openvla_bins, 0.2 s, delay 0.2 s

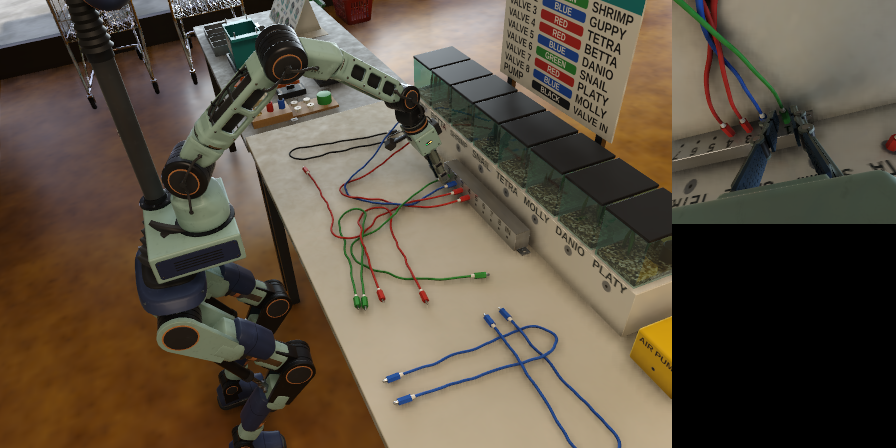R 288 -140 1527, 46 60 66, -34 -57 75, 22. Base. Camera 929, -10 -77 -63

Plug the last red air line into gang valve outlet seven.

114 131 90 131 150 148 55 128 128 128
